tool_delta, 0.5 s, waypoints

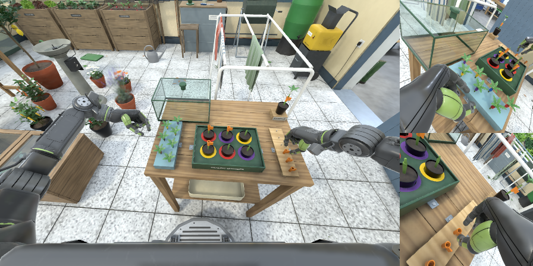R 359 489 312, -1 100 3, -28 -3 96, 10, tips 15 29 124, 15 65 125, 6 43 74, -10 40 66, -22 39 59. L -227 460 376, 65 53 -54, -57 -14 -81, 10, tips 15 -29 124, 16 -64 125, 6 -43 75, -10 -40 66, -21 -39 60. Base. Head 0 52. Camera 549, 0 78 62, 100 0 0

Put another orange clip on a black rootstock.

R501500526500499500501t500500500i500500500m500500500r500500500l500500500 L500500500500500500501t500499500i500500500m500500500r500500501l500500500 B500500500 E500500
